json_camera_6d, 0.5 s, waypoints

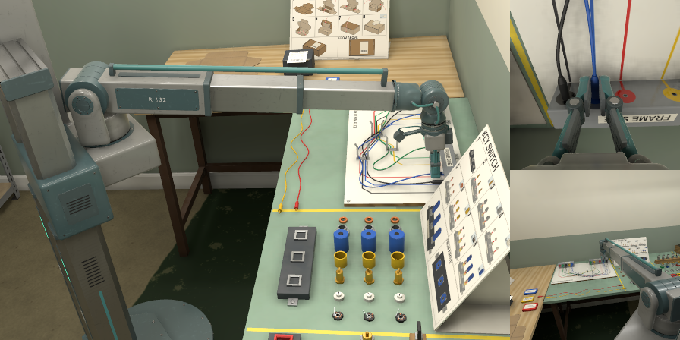R 501 2 1675, 18 84 52, 15 -54 83, 9. Base. Camera 1005, -12 -84 -53
{"arm": {"position": [0.501, 0.002, 1.675], "rotation": [-0.972, 0.071, 0.226, 0.153, -0.543, 0.826], "gripper": 0.009}, "base": [0.000, 0.000, 0.000]}

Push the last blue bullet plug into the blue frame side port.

{"arm": {"position": [0.499, 0.003, 1.675], "rotation": [-0.969, 0.071, 0.236, 0.161, -0.543, 0.824], "gripper": 0.019}, "base": [0.000, 0.000, 0.000]}
